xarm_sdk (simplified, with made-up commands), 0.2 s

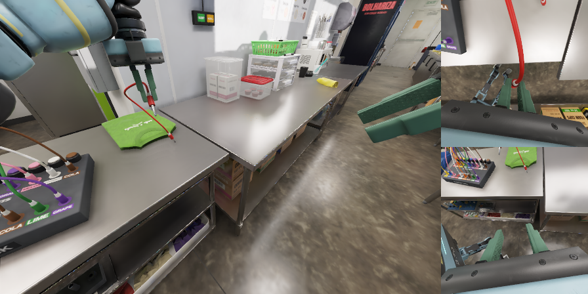R 392 -208 1191, 33 61 -72, 88 -47 0, 46. L 603 187 1156, -15 -9 -98, 48 -88 1, 14. Base. Head 0 37. Camera 215 0 1283, 80 0 -60, 0 -100 0
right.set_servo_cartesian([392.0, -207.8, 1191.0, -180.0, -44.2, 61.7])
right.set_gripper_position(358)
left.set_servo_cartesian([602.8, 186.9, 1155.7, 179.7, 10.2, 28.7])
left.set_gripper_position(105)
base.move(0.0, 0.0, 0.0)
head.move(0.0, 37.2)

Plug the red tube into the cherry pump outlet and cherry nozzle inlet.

right.set_servo_cartesian([391.9, -207.4, 1191.1, -180.0, -44.1, 61.5])
left.set_servo_cartesian([589.9, 180.1, 1181.8, 179.7, 4.8, 15.2])
left.set_gripper_position(3)
base.move(-0.1, 0.3, 0.0)
head.move(-0.1, 37.2)
